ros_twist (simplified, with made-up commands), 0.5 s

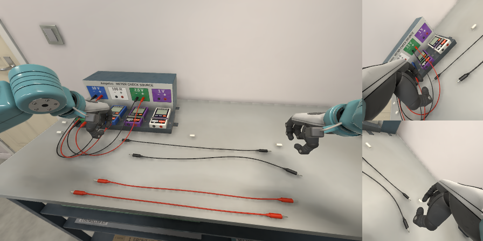R 506 -294 114, 0 -9 -100, 100 -1 0, 10, tips 18 29 106, 18 65 107, 7 44 74. L 506 290 114, 0 9 -100, -100 0 0, 9, tips 18 -29 107, 18 -64 108, 7 -43 74. Base. Head 6 38. Camera 193 7 421, 79 8 -61, 10 -100 0

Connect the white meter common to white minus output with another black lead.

right_twist: {linear: {x: 0.000, y: 0.000, z: 0.000}, angular: {x: 0.00, y: 0.00, z: 0.00}}
right_gripper: {position: 0.010}
right_thumb: {thumb_x: 0.000, thumb_y: 0.000, thumb_z: 0.000}
right_index: {index_x: 0.000, index_y: 0.000, index_z: 0.000}
right_middle: {middle_x: 0.000, middle_y: 0.000, middle_z: 0.000}
left_twist: {linear: {x: 0.000, y: 0.000, z: 0.000}, angular: {x: 0.00, y: 0.00, z: 0.00}}
left_gripper: {position: 0.009}
left_thumb: {thumb_x: 0.000, thumb_y: 0.000, thumb_z: 0.000}
left_index: {index_x: 0.000, index_y: 0.000, index_z: 0.000}
left_middle: {middle_x: 0.000, middle_y: 0.000, middle_z: 0.000}
cmd_vel: {linear: {x: -0.045, y: -0.123}, angular: {z: 0.000}}
head: {pan: 0.00, tilt: 0.00}
